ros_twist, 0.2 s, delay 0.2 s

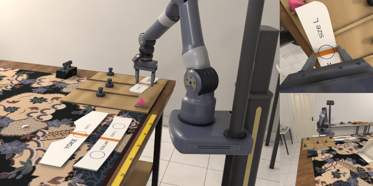R 270 -317 78, 1 0 -100, 91 -42 1, 72. Base. Camera 381 1291 614, -5 -94 -35, -100 4 4

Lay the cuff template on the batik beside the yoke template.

twist: {linear: {x: 0.152, y: 0.169, z: 0.002}, angular: {x: -0.02, y: -0.02, z: -1.04}}
gripper: {position: 0.062}
cmd_vel: {linear: {x: 0.000, y: 0.000}, angular: {z: 0.00}}
